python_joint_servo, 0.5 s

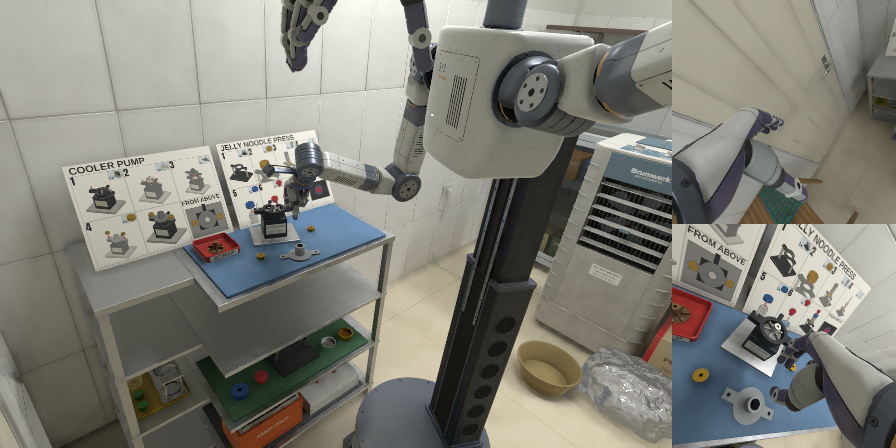R joints 0 9 -12 113 -31 -112 83, 412 -299 149, 0 -1 -100, 12 -99 1, 36, tips 15 21 124, 24 72 125, 7 72 125, -10 40 66, -21 39 60. L joints 11 115 19 108 109 -75 25, 442 401 646, 0 0 -100, -100 0 0, 96, tips 15 12 123, 21 -106 124, 4 -106 125, -13 -107 122, -28 -104 102. Torso joints 901. Camera 548 763 676, -22 -86 -47, -97 22 6
right.servo_j([0.003, 0.160, -0.206, 1.977, -0.533, -1.960, 1.454])
right.gripper.move(0.036)
right.move_thumb(0.015, 0.021, 0.124)
right.move_index(0.024, 0.072, 0.125)
right.move_middle(0.007, 0.072, 0.125)
right.move_ring(-0.010, 0.040, 0.066)
right.move_little(-0.021, 0.039, 0.060)
left.servo_j([0.193, 2.002, 0.325, 1.892, 1.896, -1.303, 0.444])
left.gripper.move(0.096)
left.move_thumb(0.015, 0.012, 0.123)
left.move_index(0.021, -0.106, 0.124)
left.move_middle(0.004, -0.106, 0.125)
left.move_ring(-0.013, -0.107, 0.122)
left.move_little(-0.028, -0.104, 0.102)
torso.move(0.901)

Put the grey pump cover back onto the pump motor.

right.servo_j([-0.084, 0.103, -0.279, 1.822, -0.580, -1.790, 1.621])
right.move_middle(0.007, 0.073, 0.125)
left.servo_j([0.192, 2.003, 0.325, 1.893, 1.896, -1.302, 0.444])
